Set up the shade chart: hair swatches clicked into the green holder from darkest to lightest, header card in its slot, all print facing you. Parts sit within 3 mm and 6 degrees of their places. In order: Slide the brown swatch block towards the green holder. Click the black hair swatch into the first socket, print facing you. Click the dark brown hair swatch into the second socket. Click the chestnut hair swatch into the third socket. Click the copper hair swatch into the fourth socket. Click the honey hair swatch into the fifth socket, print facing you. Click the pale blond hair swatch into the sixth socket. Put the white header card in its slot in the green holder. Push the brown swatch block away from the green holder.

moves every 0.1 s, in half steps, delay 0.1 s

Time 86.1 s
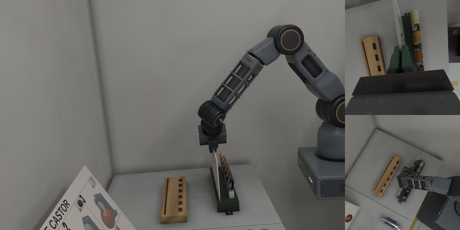C513 R529609594501580560600499499005e592515574

hold
R500498500
hold
hold
R500488500
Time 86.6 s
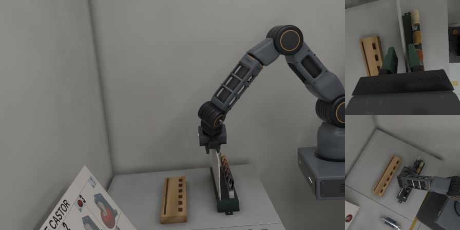C513 R529610594501580560600499499026e592515573

R500466500
R502444496
R505432491
R505434485
R506448483
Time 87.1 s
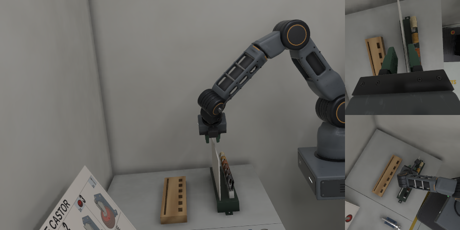C513 R530597593501580560600500499026e598511574

R505466487
hold
hold
hold
hold
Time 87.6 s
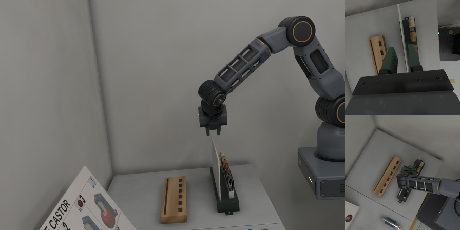C513 R531592591501580560600499499026e602509574

R480504486496500500474
R457508469492500498500
R434514453487500498500
R423522448484500501500
R423538448482500500500
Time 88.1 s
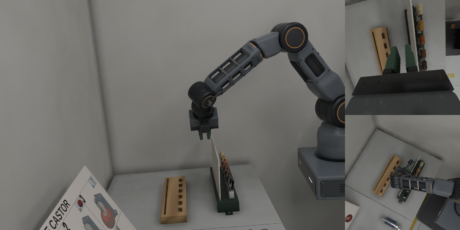C513 R520594583502584555600498499010e595513572

R431556451482498500500
R449576463484498501500
R470592476486498502500
R486602488488500501500
R494604495488500501500
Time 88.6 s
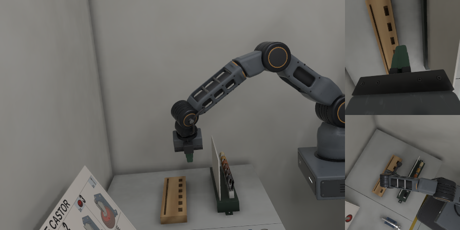C513 R507615573502591542600498499000e578529568

R497604496490500502500
R500602496490500502500
R499596497490500502500
R495582497492500503500
R483552498496500504500
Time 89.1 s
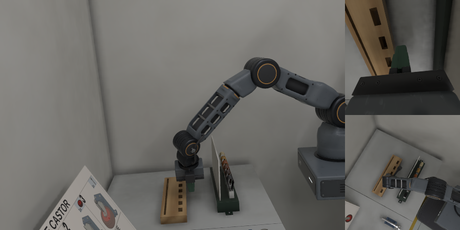C513 R506639572502594534600498499000e571539568

R469524500496500507500
R448506501499498511500
R434502502499496515500
R423500501500494518500
R420500502500494522500
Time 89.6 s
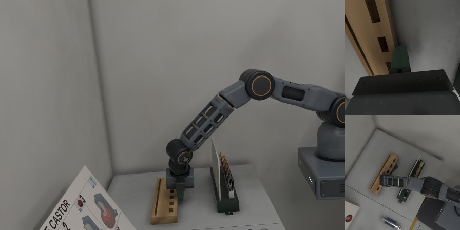C513 R492644572491594532600509502000e565550568

R419500501503492526500
R419500501502490528500
R417500500500490531500
R418500503502492532500
R429500502502492528500
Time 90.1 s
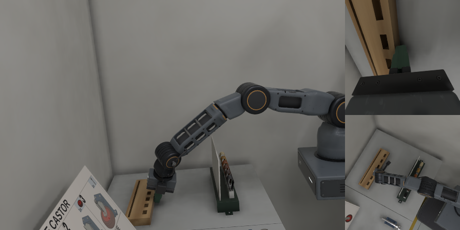C513 R472644573468589531595531509000e562559568

R446496500500492522500
R478474500
R504446500501500503540
R522422500504500497540
R528410498504500496540
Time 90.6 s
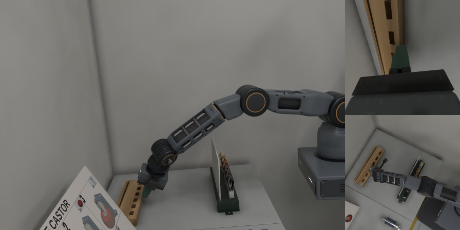C513 R465637573456584531590542512000e562561569

R530404499503502495540
R530406499503502495540
R524424501502502496540
R518446500501502498533
R509472500
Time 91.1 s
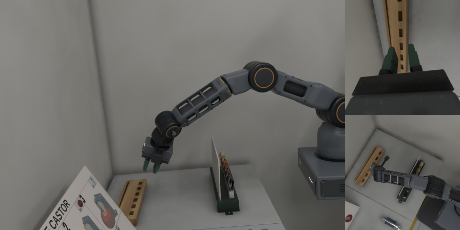C513 R471614573459585533591539513030e569542569

R503490499
hold
hold
hold
hold
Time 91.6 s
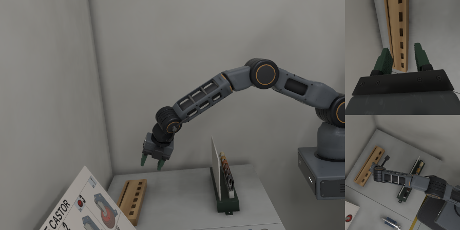C513 R472612572459585534591539512049e570539569

hold
hold
hold
hold
hold
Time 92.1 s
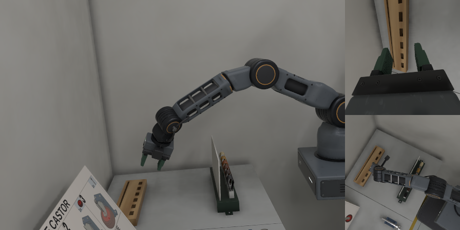C513 R472612572459585534591539512049e570539569

done
